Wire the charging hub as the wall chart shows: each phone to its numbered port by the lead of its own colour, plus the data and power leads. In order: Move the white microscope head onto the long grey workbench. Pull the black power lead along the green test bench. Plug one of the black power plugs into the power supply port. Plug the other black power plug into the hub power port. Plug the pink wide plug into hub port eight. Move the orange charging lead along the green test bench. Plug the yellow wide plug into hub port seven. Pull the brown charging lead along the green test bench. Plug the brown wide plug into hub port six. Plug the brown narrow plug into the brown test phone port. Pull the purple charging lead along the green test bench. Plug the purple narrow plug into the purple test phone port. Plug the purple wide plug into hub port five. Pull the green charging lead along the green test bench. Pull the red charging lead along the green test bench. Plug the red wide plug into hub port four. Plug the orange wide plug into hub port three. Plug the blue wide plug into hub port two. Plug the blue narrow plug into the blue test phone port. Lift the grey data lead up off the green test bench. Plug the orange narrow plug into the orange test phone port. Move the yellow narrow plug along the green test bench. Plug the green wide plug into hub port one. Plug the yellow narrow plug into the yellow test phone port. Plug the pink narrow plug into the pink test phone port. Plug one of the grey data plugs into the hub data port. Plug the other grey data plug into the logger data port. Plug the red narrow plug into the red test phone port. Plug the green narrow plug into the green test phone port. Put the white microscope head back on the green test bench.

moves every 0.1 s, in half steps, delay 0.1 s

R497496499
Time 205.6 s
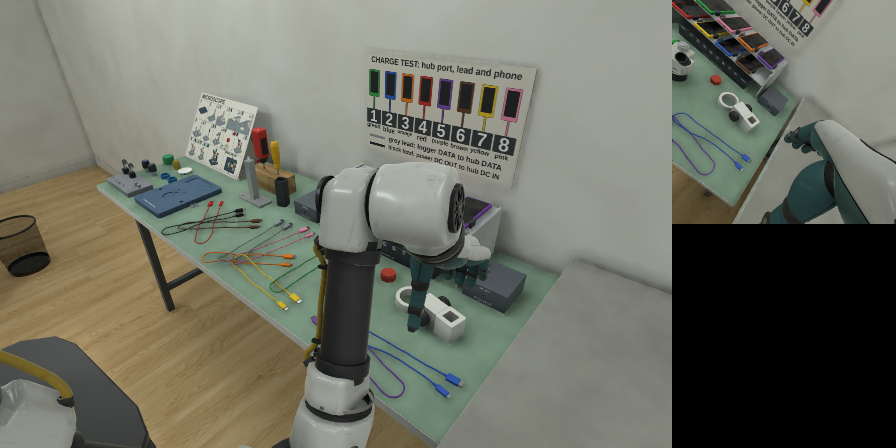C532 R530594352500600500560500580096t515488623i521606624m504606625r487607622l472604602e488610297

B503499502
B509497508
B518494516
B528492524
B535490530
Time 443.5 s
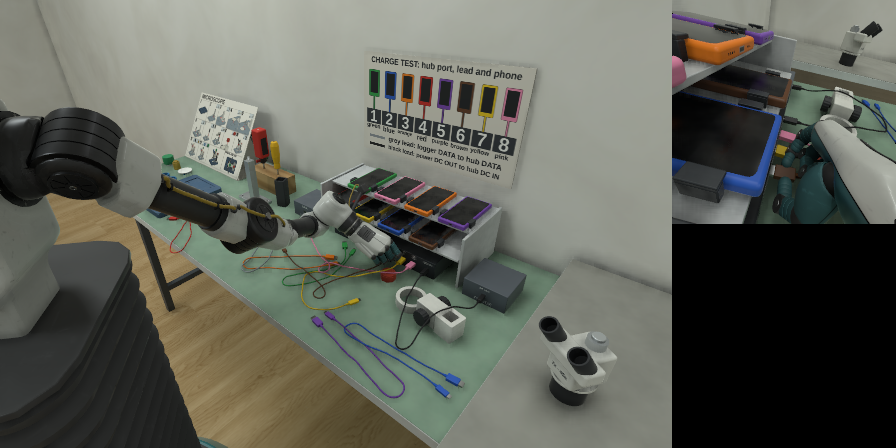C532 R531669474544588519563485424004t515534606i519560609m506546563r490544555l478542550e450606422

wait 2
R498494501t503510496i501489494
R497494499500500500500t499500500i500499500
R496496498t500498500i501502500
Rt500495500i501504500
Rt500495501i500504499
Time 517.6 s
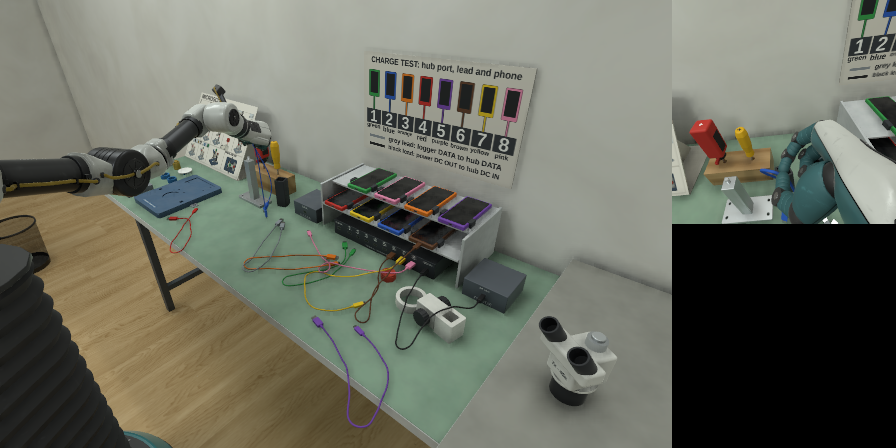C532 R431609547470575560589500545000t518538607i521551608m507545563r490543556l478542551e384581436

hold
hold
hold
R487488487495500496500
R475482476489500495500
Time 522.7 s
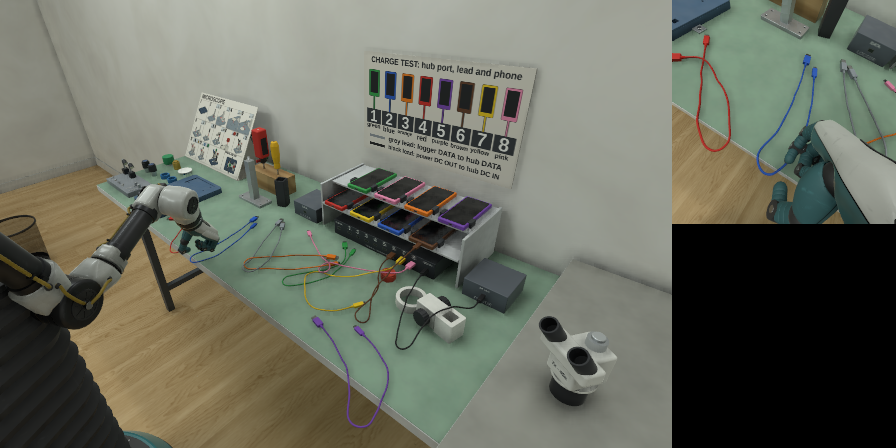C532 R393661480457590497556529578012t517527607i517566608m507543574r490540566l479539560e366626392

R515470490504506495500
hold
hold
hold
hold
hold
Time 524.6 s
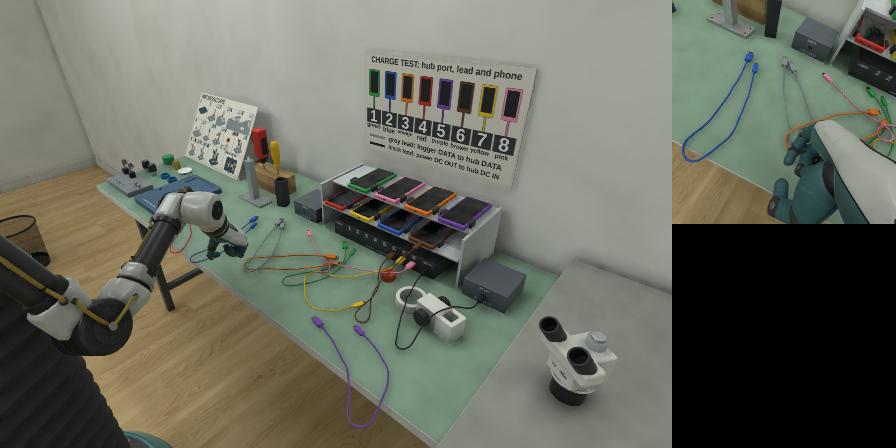C532 R420657464463593504564523574009t518530606i518564607m507544574r490540566l479539559e391624371

R585500441503506493500
R586498438502508492500
R586498438503508491500
R584496439503506491500
R584494439503506491500
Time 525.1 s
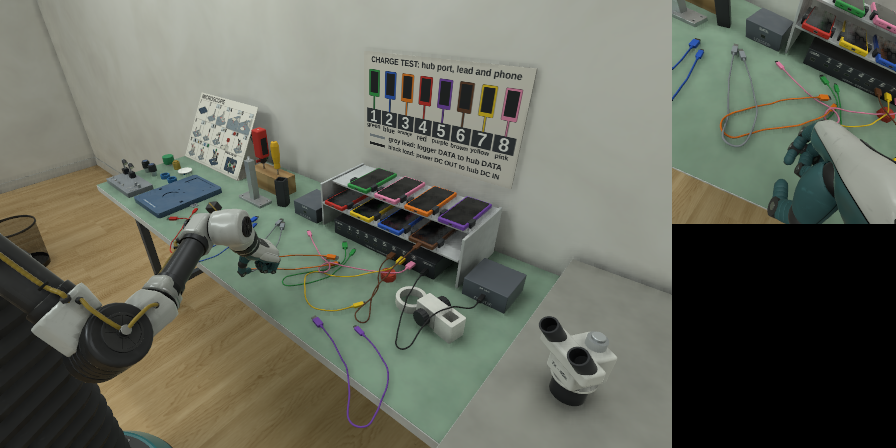C532 R444658448469595509570516570009t518530606i518564607m507544574r490540566l479539560e413610350

R585494441503506491500
R587494442503506491500
R587494442502506492500
R587496442502506492500
R587496442502506492500
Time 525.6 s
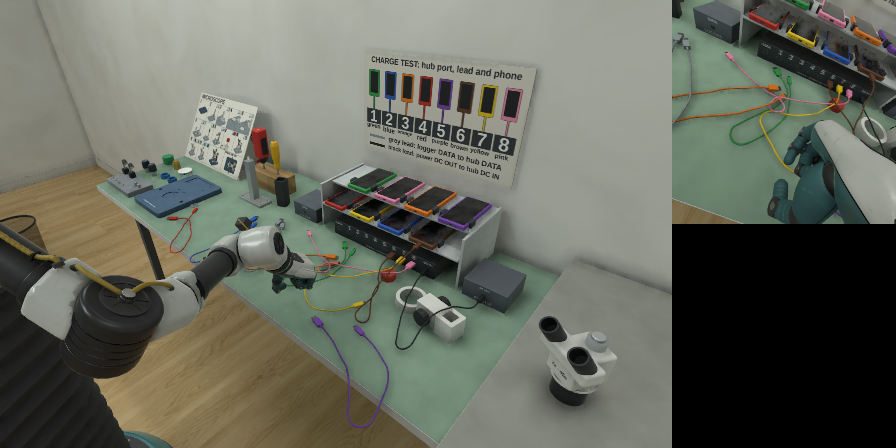C532 R468658432477596513574509567009t518530606i518564607m507544574r490540566l479539560e427587338

R587496442502506492500
R587498442501506494500
R585500441501508494500
R584502442501508494500
R583506440500508493500
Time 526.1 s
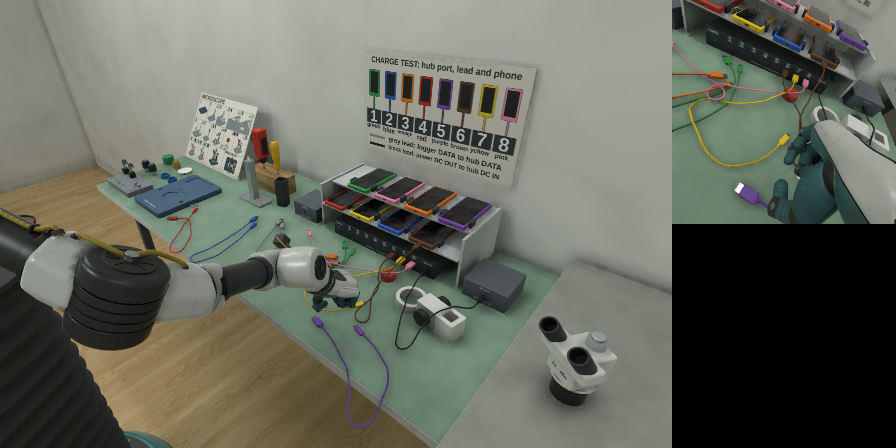C532 R493658417484597516578503562009t518530606i518564607m507544574r490540566l479539560e432576338

R578514443501508494500
R559524456499506496500
R536532471499504498500
R512522489
R499506498
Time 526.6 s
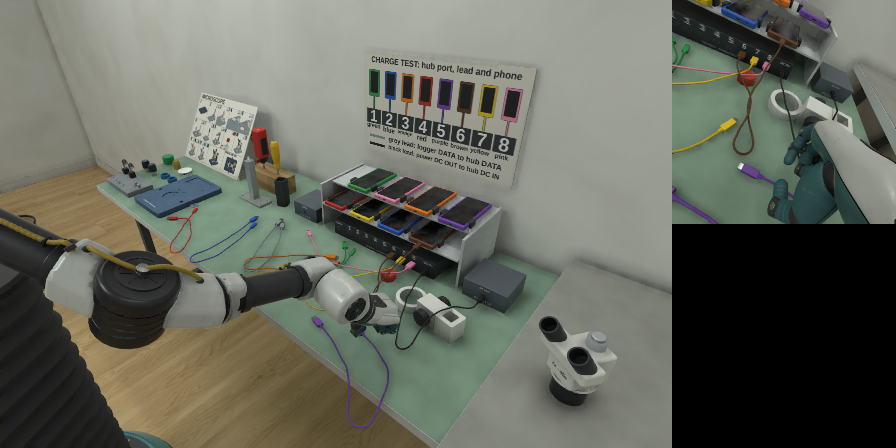C532 R512664403488598518582500557009t518530606i518564607m507544574r490540566l479539560e431586348

hold
hold
hold
hold
R496494501
R494492502
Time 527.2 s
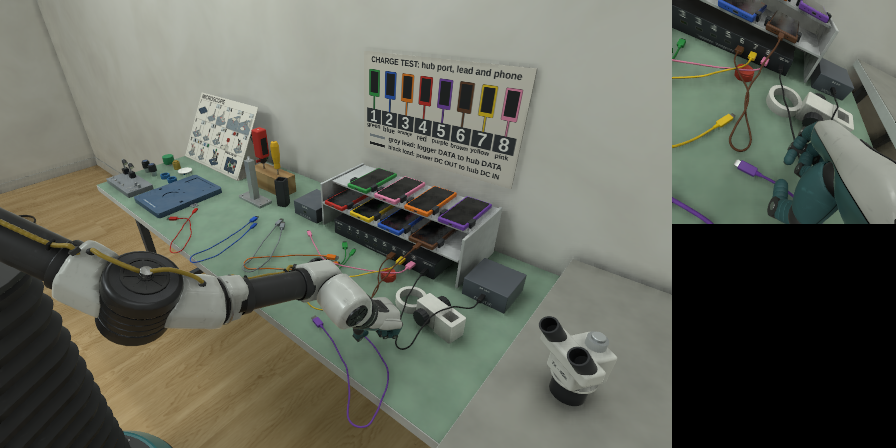C532 R513665403488598517582500557009t518530606i518564607m507544574r490540566l479539560e430588349

hold
R494494499
hold
hold
R482506519
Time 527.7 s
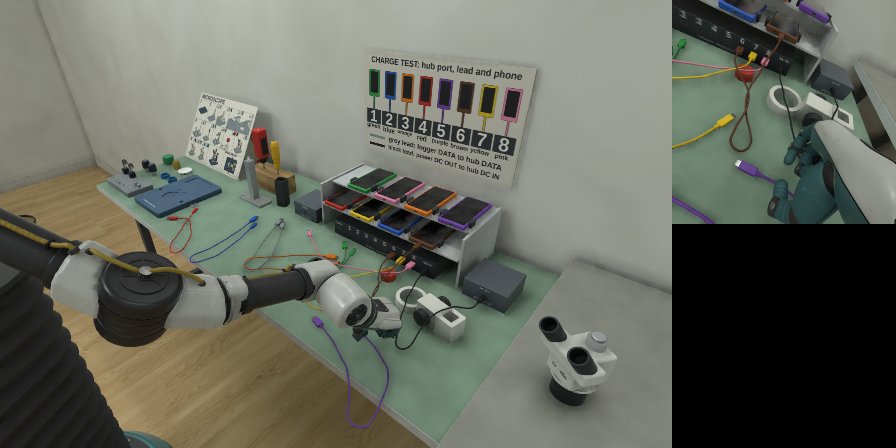C532 R512665403488598517582500557009t518530606i518564607m507544574r490540566l479539560e430587349

R469518537
R471530536
R481534522
R488530511
R493520504
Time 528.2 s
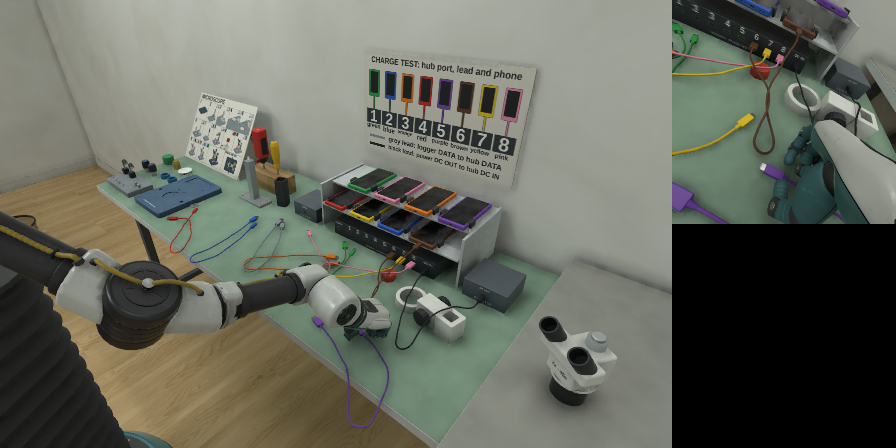C532 R508673410488598517582500557009t518530606i518564607m507544574r490540566l479539560e427594353

R496508501
hold
hold
Rt499504501i500496501
hold
Rt500504500i501495500
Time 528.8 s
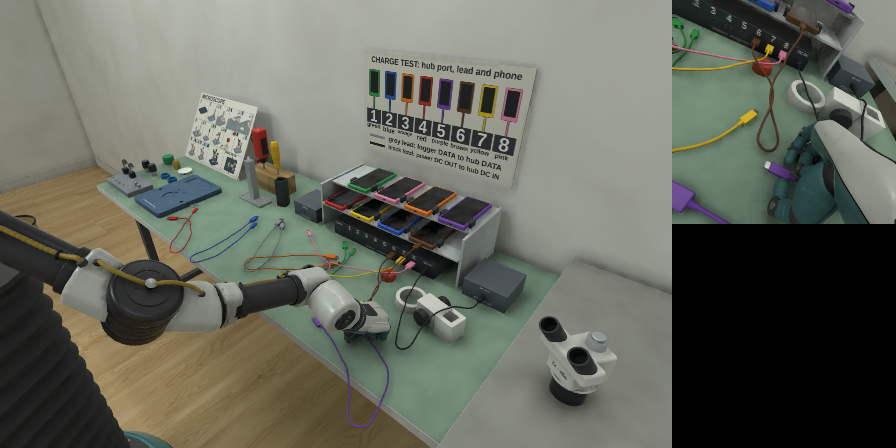C532 R508675410488598517582500557008t518531606i518564608m507544574r490540566l479539560e426596356

Ri501495500
Ri500495500
Rt500497500i499500500
Rt501505497i501495496m500500499r500500499l500500499
Rt501512494i502489493m500500497r500500497l501500497
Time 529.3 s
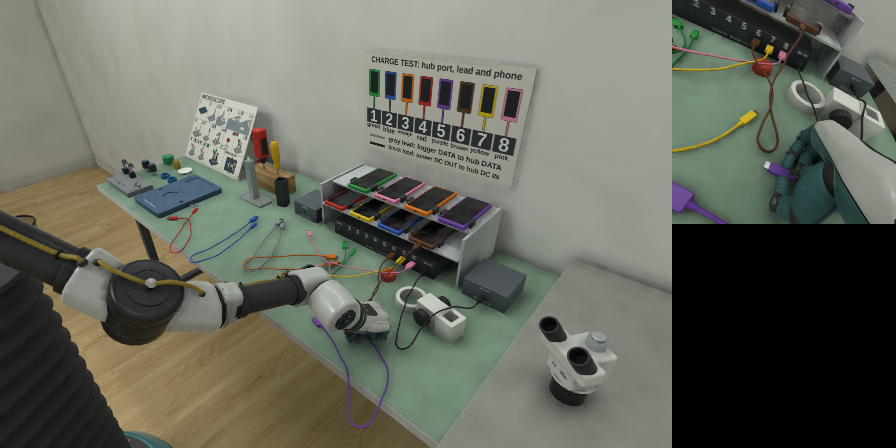C532 R508675410488598517582500557002t518533606i518558608m507544574r490540566l479539560e426596356

R494496499t502517491i503485491
R494488499m500500497r500500497l501501497
R496478498t502517490i504483490m500500497r500500497
R499460498t501513493i502486492m500500497l500500498
R499448496t500509496i501491495m500500497r500500497l500500498
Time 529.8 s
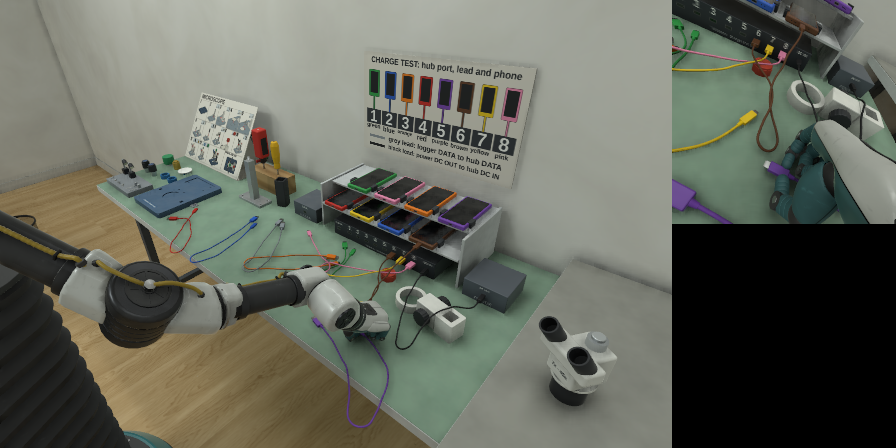C532 R508673410488598517582500557001t518535606i519557608m507544570r490540562l479540556e427595354

R498446497t500508496i501492495m500500497l500500498
R498452497m500500497r500501497l500501498
R496470498m500500497l500501498
hold
Rm500501498r500501498l500501499
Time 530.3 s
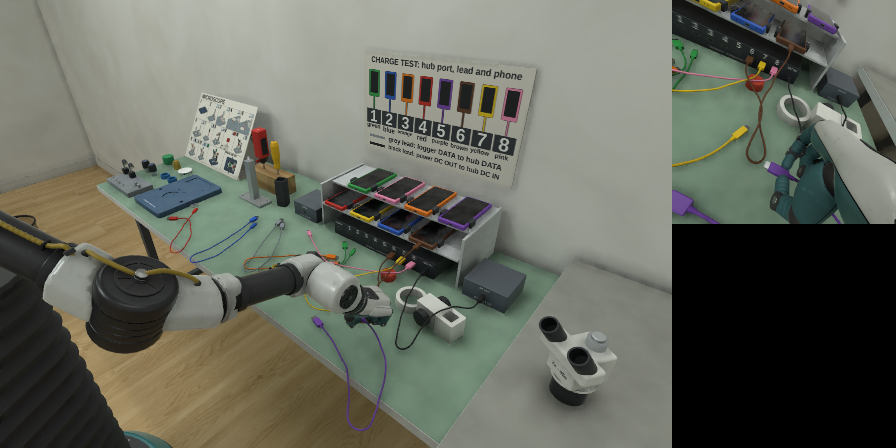C532 R508662409488598517582500557001t518535606i518557608m507544565r490541558l479541552e430586346

hold
R494492502
R489474509500508500500r499501499
R483454521499516498500
R475450531499524498500i502491495
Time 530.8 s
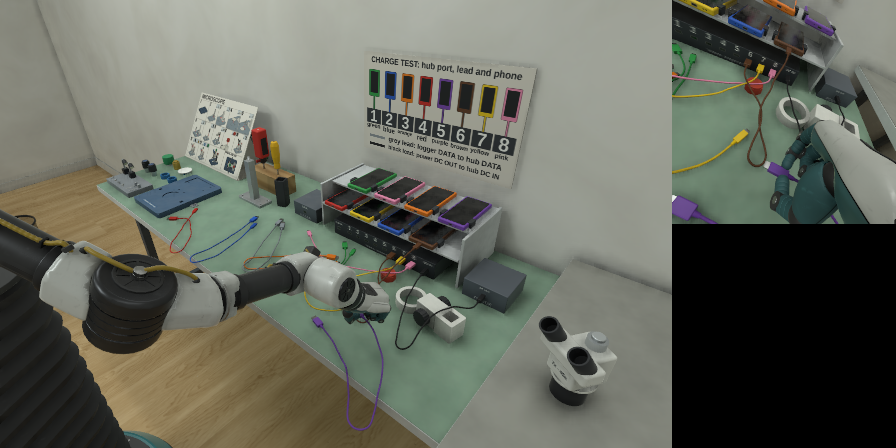C532 R507659411489598517584500554001t518535606i518557608m507545563r490542556l478542551e430585344

R468454535499528498500t501511495i502489494r500501500
R466456539500532500500t501512493i503488492
R467456544500536500500t501514492i503486491
R467460544500538500500t501516491i503485490
R464460543500538500500t502518489i504483488
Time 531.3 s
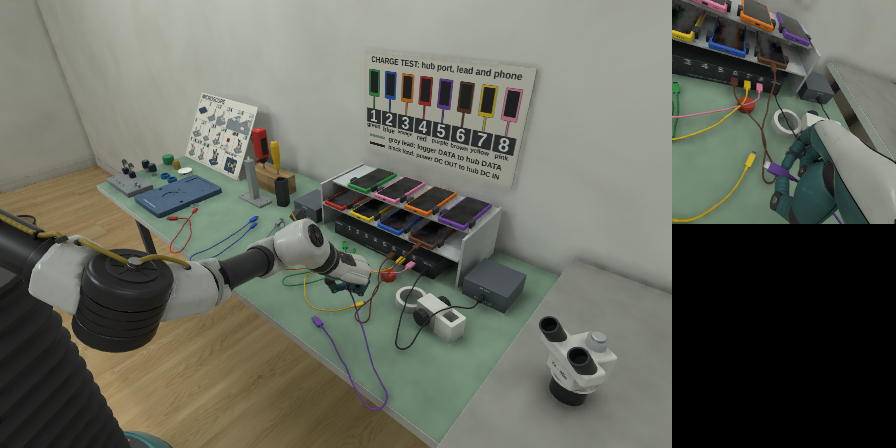C532 R500648421495598519596499528001t518535606i518557608m507545563r490543556l478542551e432580341

R464462540500536500500
R466464539501536502500t502518489i503482488
R470470534501532502500
R474476527502526499500
R484484516502516499500
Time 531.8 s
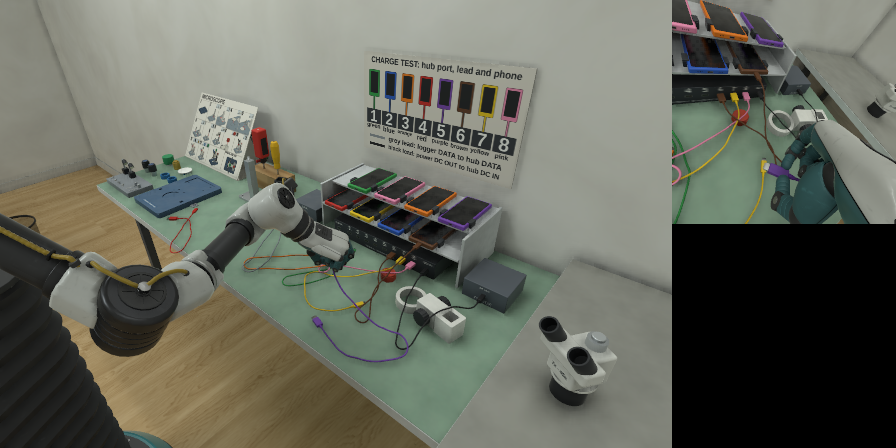C532 R492640431501598520600500496001t517535606i519557609m507545563r490543556l478542551e427594350

R492492506500508500500t502516491i503484489l500500499
Rt502512494i502488492m500501499r500500499
Rt502508496i502490495
Rt501508496m500500499
Ri499491494
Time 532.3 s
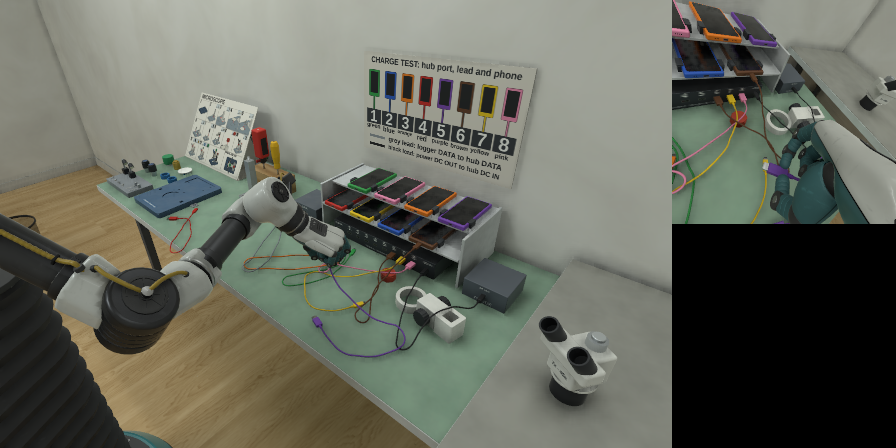C532 R491639433502598521599500490001t518535606i521557609m507546562r490543555l478542550e425598354

hold
R500498500
hold
hold
hold
B502497499
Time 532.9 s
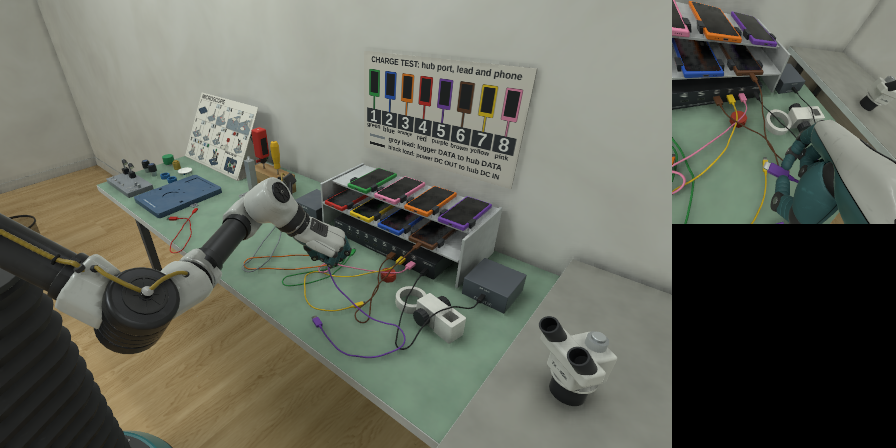C532 R491639433502598521600500490002t517534606i518557609m507545562r490543555l478542550e425598354

B506489497
B511479495
B517469492
B522460489
B526453487
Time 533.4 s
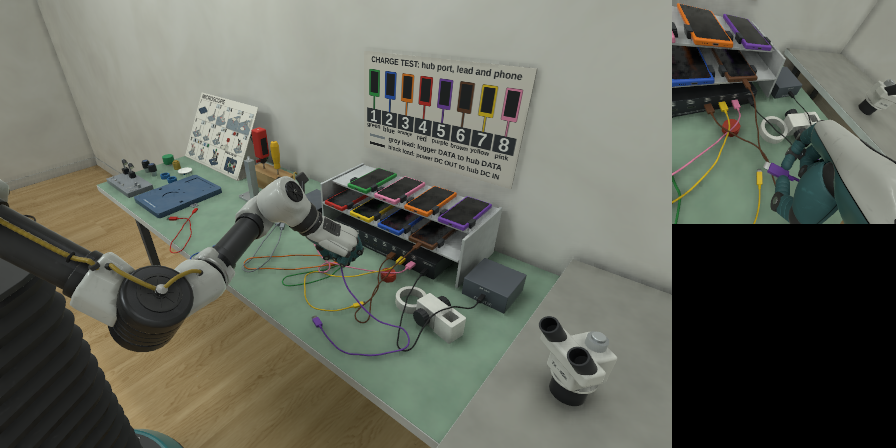C532 R501638432503598521599499489002t517534606i518557609m507545562r490543555l478542550e434598355

B529447486
R498496501 B530444486
B531443485
B530444485
B529447486
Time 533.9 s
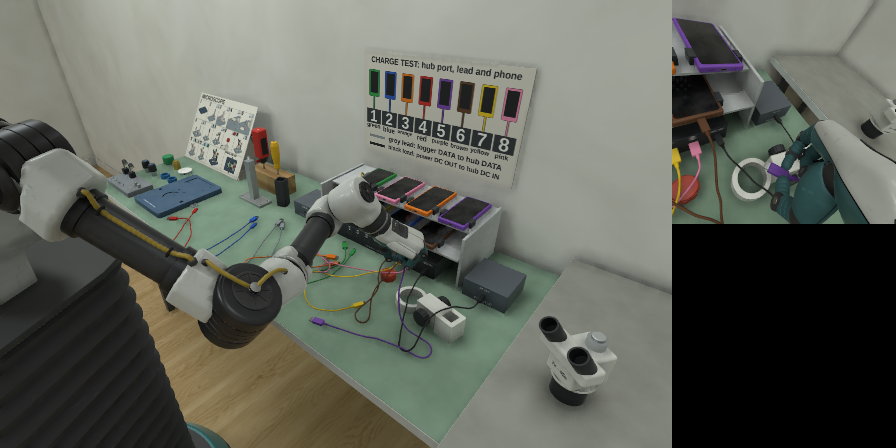C532 R536639429504598520599500483002t517534606i518557608m507545562r490543555l478542550e464598355

B526453488
B522459489
B517468491
B513477494
B507488497
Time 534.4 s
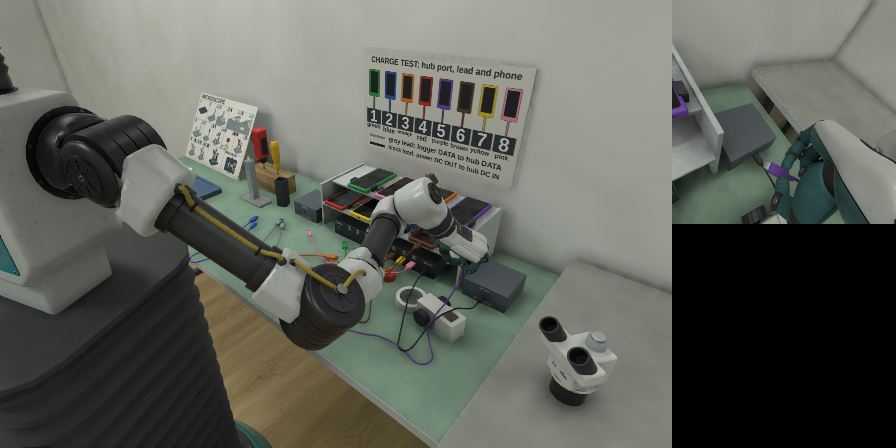C532 R566639425504598520598500479002t517534606i518557608m507545562r490543555l478542550e490598353

hold
hold
hold
hold
hold
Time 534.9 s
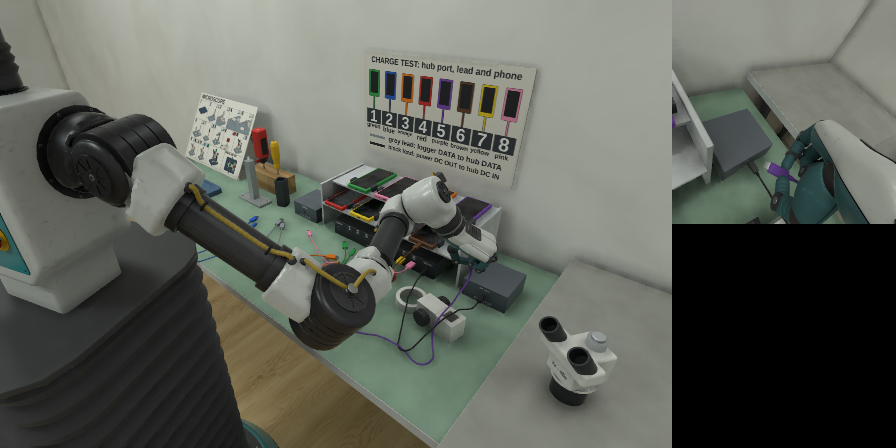C532 R568638424505598520598499478002t517534606i518557608m507545562r490543555l478542550e494598353

hold
hold
hold
hold
hold
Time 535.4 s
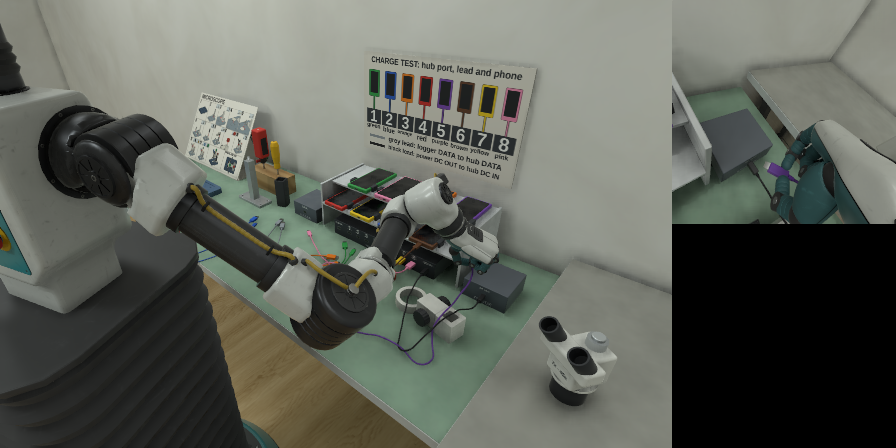C532 R569639424505598520598500478002t517534606i518557608m507545562r490543555l478542550e494598353

R484496516500510500500
R468496535500520500500
R460492555502528499500t502510495i502490494m500500501r500500501
R461488564502532499500t502512494i502488492
R466484571500534500500t502510495i502490494
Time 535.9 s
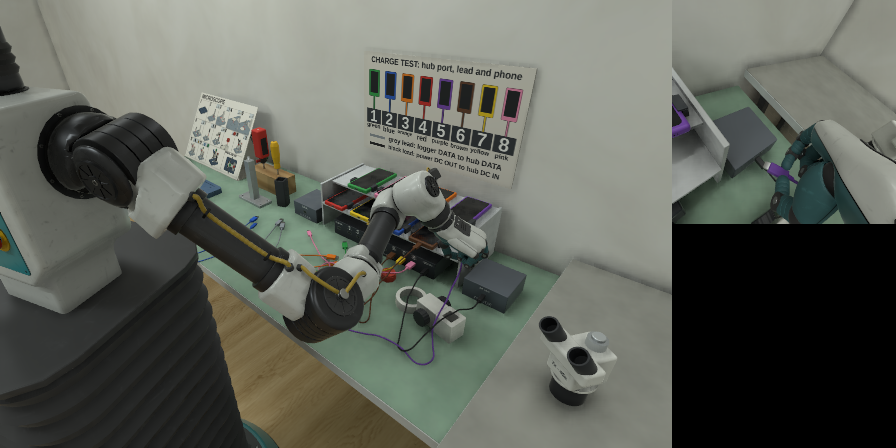C532 R564638430508598520594500466002t517534606i518557608m507545562r490543555l478542550e489606365

R471484572498536501500t502512494i500488492
R481486573498536501500t502514493i497487491
R491488573500534500500t502512494i501489493
R502500564499526498500t501509495i501491494r500500499
R506514549499518498500t501510495i502491494
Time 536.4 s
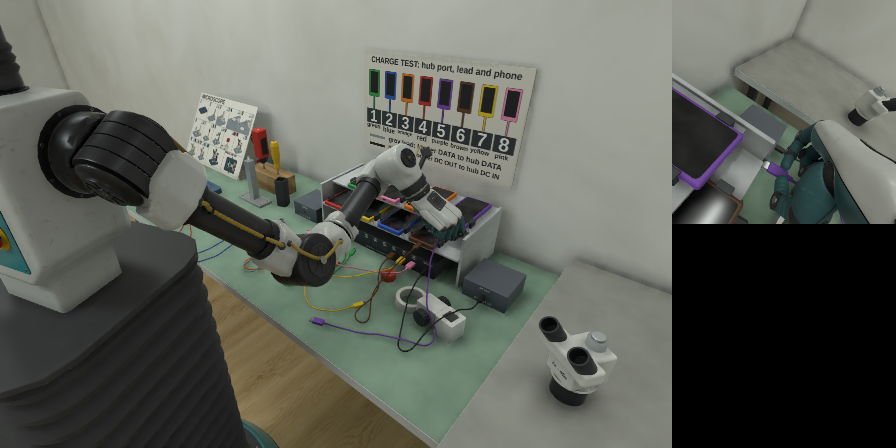C532 R559635450513598517578500438002t518534607i518557608m507545563r490543556l478542550e479609400

R505512526
Rt501512494i502489493
Rt501511494
Rt501509496i502491495
hold
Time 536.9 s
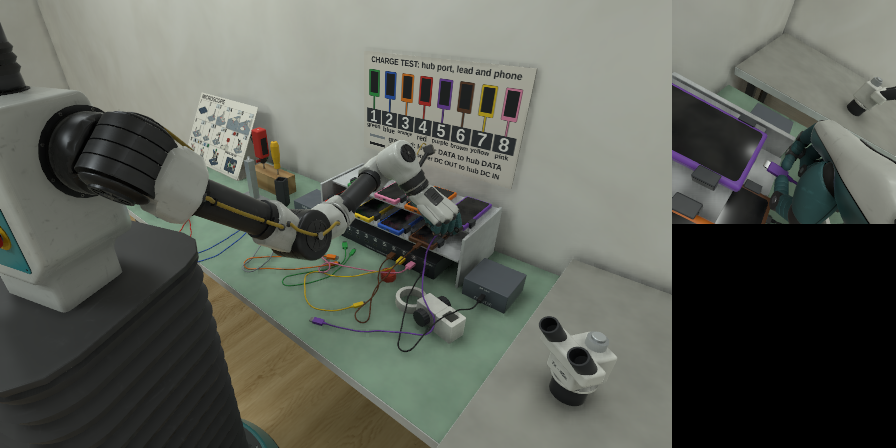C532 R560638456515598515573500432001t518534607i518556608m507545563r490543555l478542550e477604410

hold
R498496501t501509495
R498496501500498500500
R500494500500496500500
R501494502500496500500
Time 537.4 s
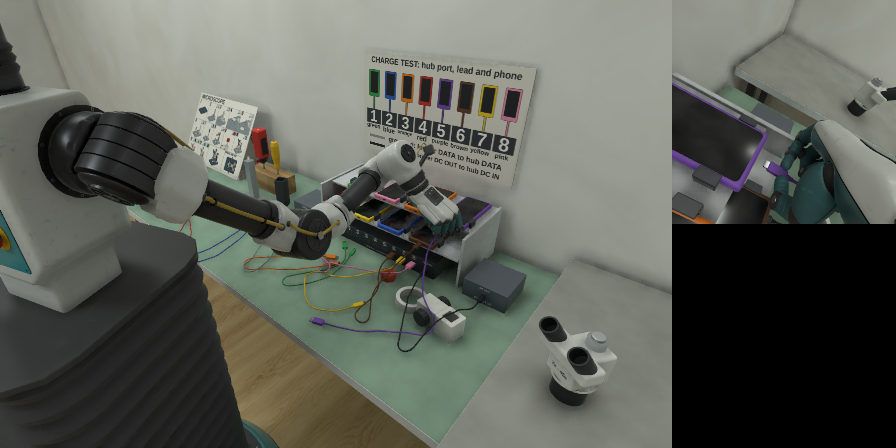C532 R560638457514598515574500432001t519534607i519557608m507545563r490543555l478542550e477604410

hold
R497496499500498500500
hold
hold
hold
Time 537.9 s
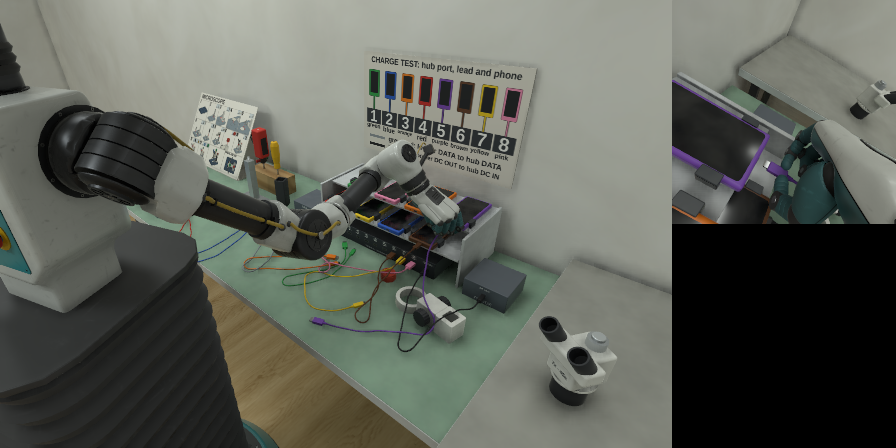C532 R561638457514598515575500434002t519534607i519557608m507545563r490543555l478542550e478604410

hold
R500496500500496500500
R502496503500494500500
R502496503
R502496503500498500500
R502494506
R502494506
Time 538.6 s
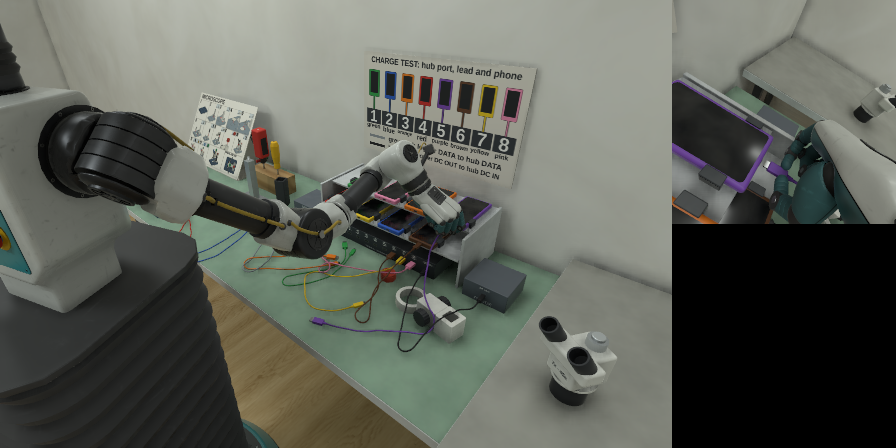C532 R562638458513598515577500436002t519534607i519557608m507545563r490543555l478542550e478603410

R502496503499502498500
R502496503
R501494504500502500500t501511494i502489493
R499494503t501513493i502488492
Rt502515492i502486490
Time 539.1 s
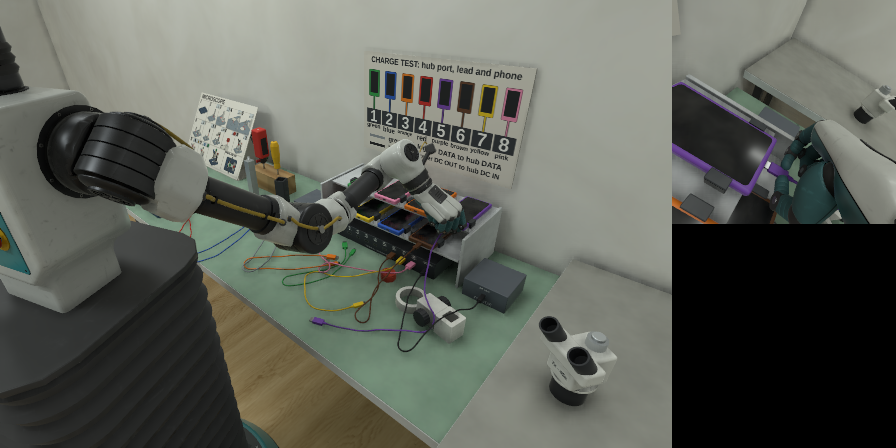C532 R563638459513598515576499436001t518534607i520557609m507545563r490543555l478542550e478602412

Rt502516491i501484489
Rt503518490i502483488
Rt504519489i504482487
hold
R501496502500506500500
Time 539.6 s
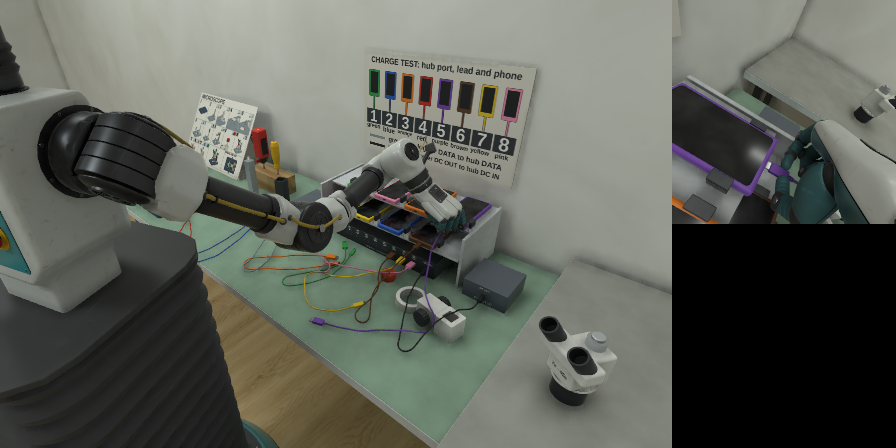C532 R563637459513598515576499435001t517535607i519557609m507545563r490543555l478542550e478601413

R502494503500510500500
R502494506500512500500
R502494506502510499500
R503494505502506499500
hold
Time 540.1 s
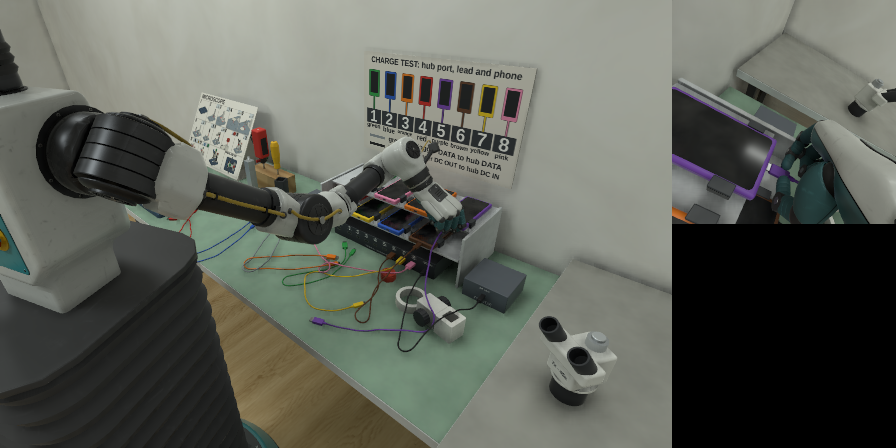C532 R563637459514598514571499430001t516535607i518557609m507545563r490543555l478542550e479599416

hold
hold
R502494506491500489500
R500494507482500481500
R501496509487500484500
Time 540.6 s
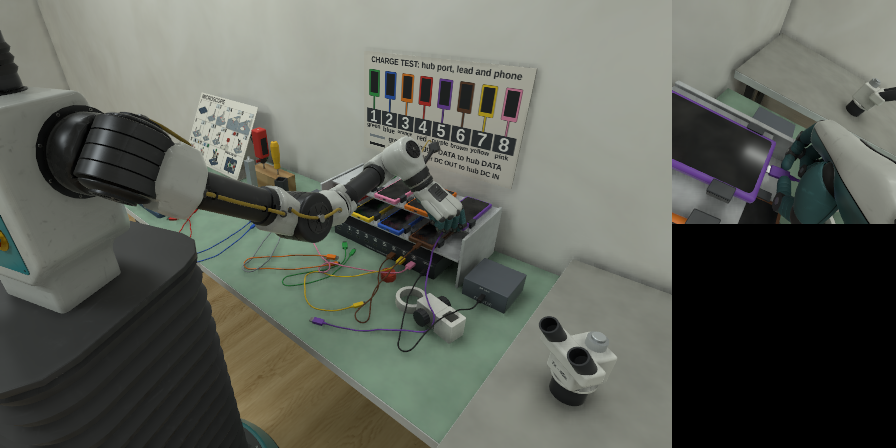C532 R563637459517598511570496429001t515535606i518557609m507545563r490543555l478542550e478598417

R503496508497500495500
R503494505508500509500
R504494502518500519500
R505494504522500522500
R505494504523500521500
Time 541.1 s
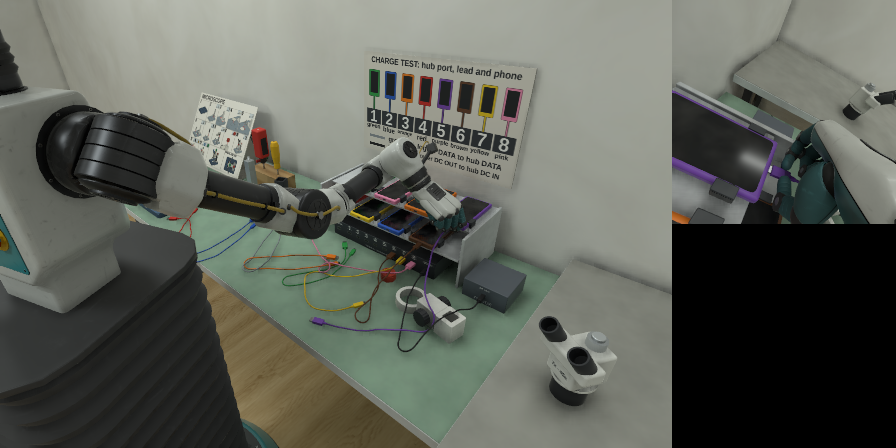C532 R564637460516598511570497429001t515535606i518557609m507545563r490543555l478542550e478597418

R504494507516500513500
R502494506505500504500
R503494508492500491500
R501494509483500482500
R500494507488500486500
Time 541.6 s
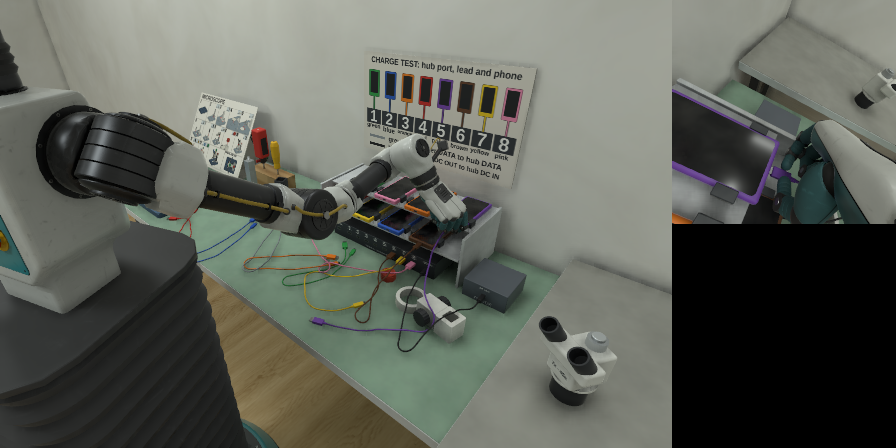C532 R564637460509598519570507429001t515535607i518557609m507545563r490543555l478542550e481596416

hold
hold
R498496501t506515492i503486491
R497496499500500500500t502505498i501495497
Rt500499500i500501500
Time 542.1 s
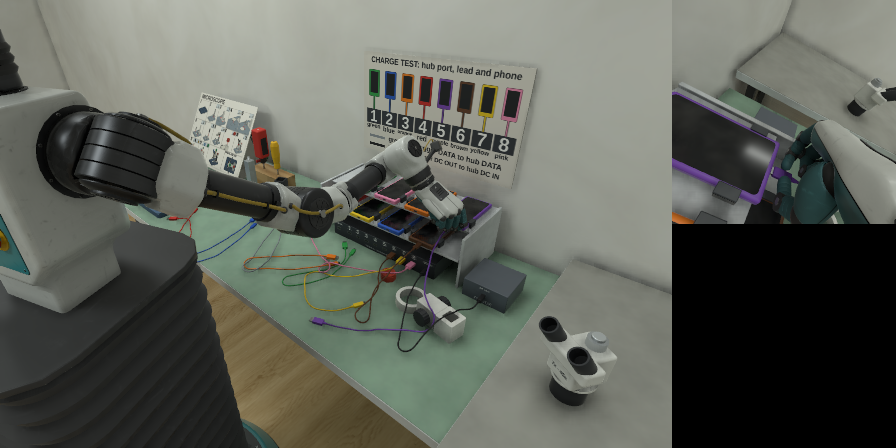C532 R564637460515598514570499429001t515535607i518557609m507545563r490543555l478542550e479596418

Rt499497500i499503500
Rt499495500i499505500
Rt500495500
Rt502499500i500504499m500499505r500498504l501498502
Ri500502499m500498507r500499504l501498505
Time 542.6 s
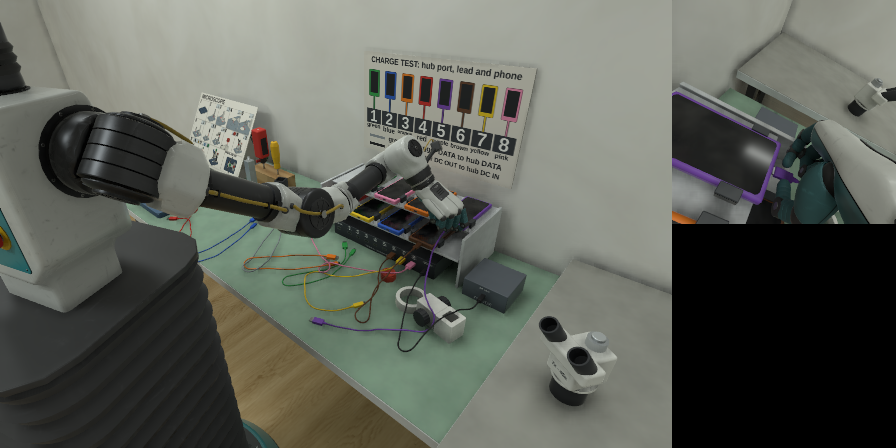C532 R564637461515598513570499429008t514530606i518561609m507545563r490543555l478542550e479596418

Rt502501500m500498508r500498507
Rm500500506r500499504l500499506
R496496498i500499500
Rm499501502r500500502l500500503
R496494498l501500502
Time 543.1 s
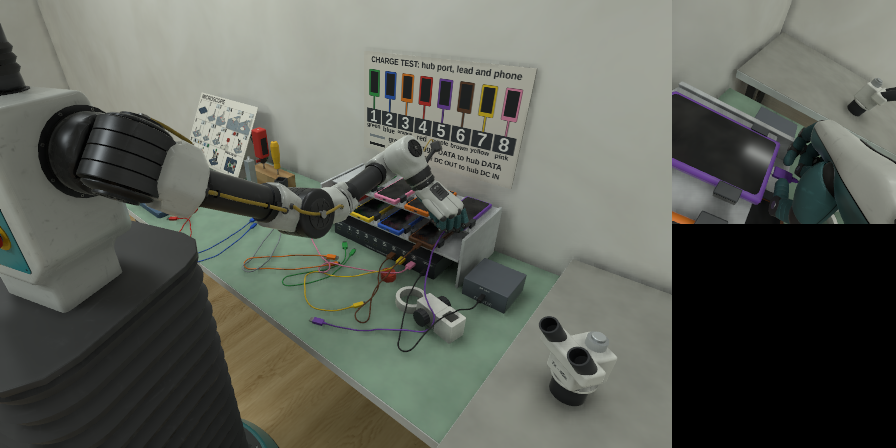C532 R564637460515598513570499429007t517531606i518563608m507544573r490540562l478539558e479597417

Rm500500501r500500502
Rr500500502
hold
R494498494t500501500
R488500486500502500500
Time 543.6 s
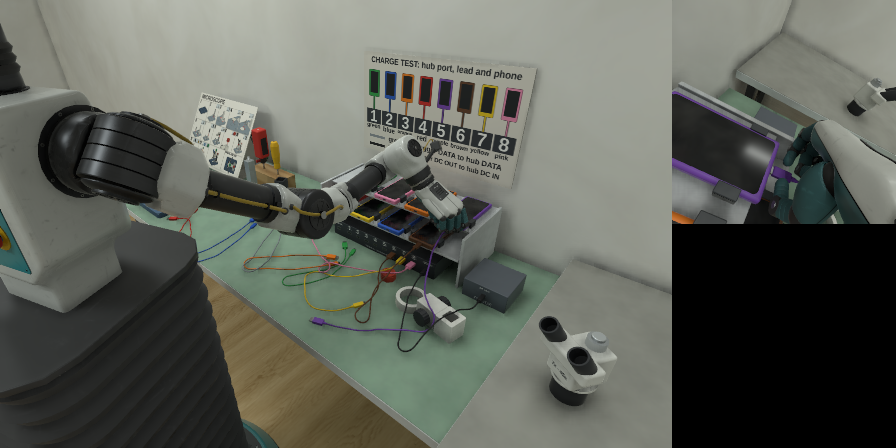C532 R564637460515598513570499429007t517531606i518563608m506544574r490540565l479539560e479597417

R485502481502502499500
R482502481
R484502484
hold
hold
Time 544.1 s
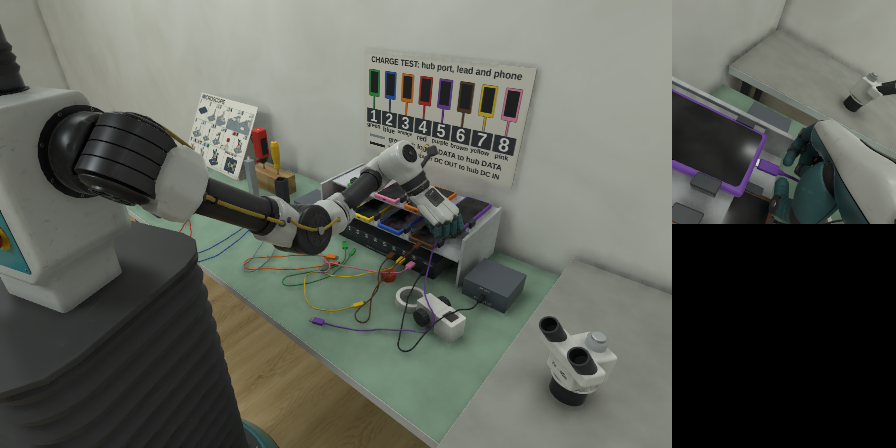C532 R561639456515598514570500428006t517532607i518563608m506544574r490540566l479539560e478602412

Rt500504500i500495500
hold
Ri501495500
Rt501502500i501495500
Rt500502500i500495500
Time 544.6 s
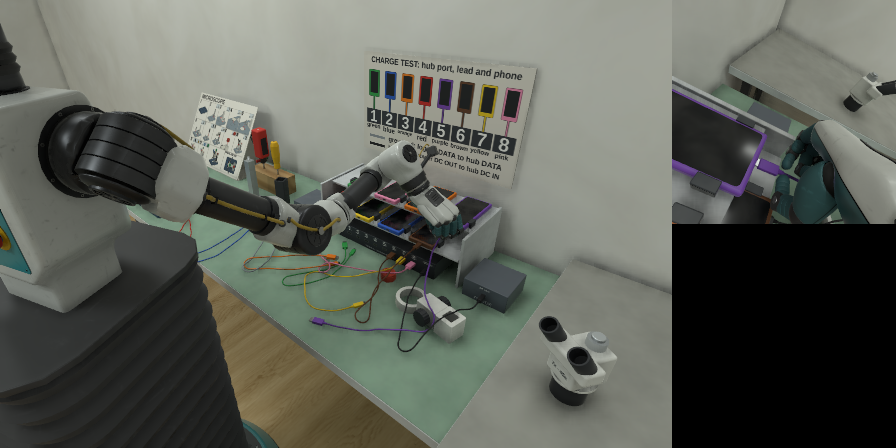C532 R561639456515598514569500428000t517536607i519557608m507544574r490540566l479539560e478603412

Rt500502500i500495500
Rt500500499i500497499
Rt501504497i501495496m500500498r500500498l500500498
Rt501504498i501495497m500500497r500500497
R497492502m500500497l500500497
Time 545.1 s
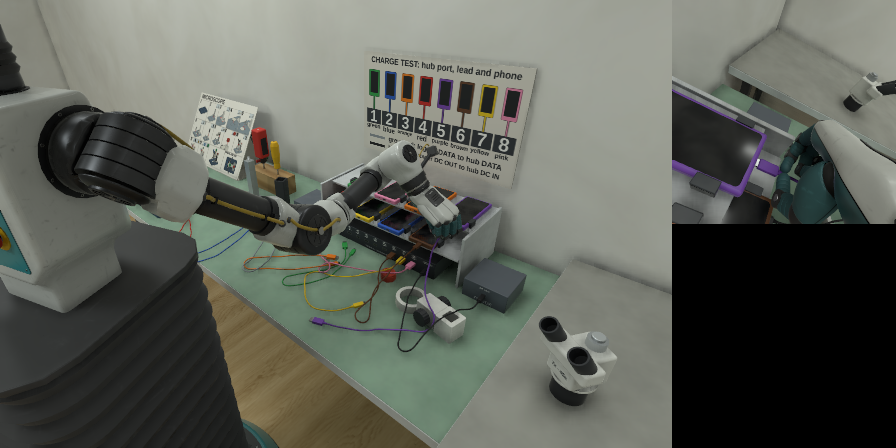C532 R561639456515598514569500428000t518537606i519552607m507544573r490540564l479539559e478603412

R497488502i501495498m500500497r500500497
R498488504t501506497i501494497m500500497l501501498
R501492504m500500497r500501498l500501498
R503494505t501507496i501493496
R504494507t502508496
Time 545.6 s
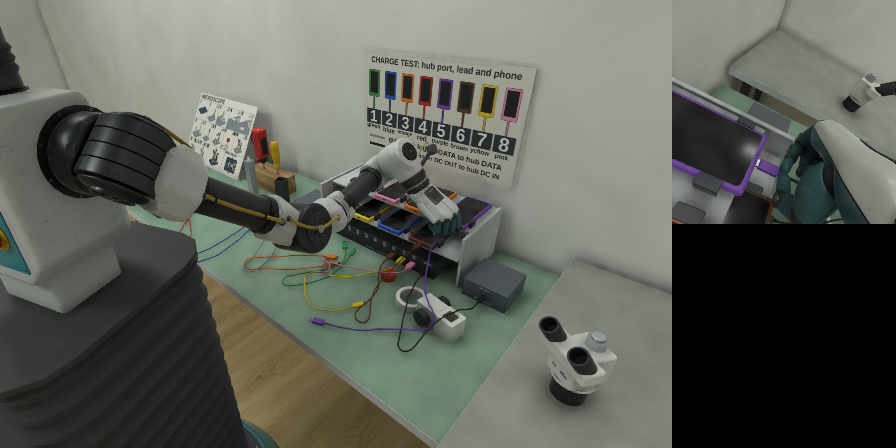C532 R561638457515598514569500428000t517537606i519552608m507544568r490541561l479540555e478602413

R506494508t502509496i502492495
R505494511502500499500t502509495i502491494
R506494513t502510495i502490494
R505494511i502490493l500500499
R505492511502500499500t503511494i502489493r499501499
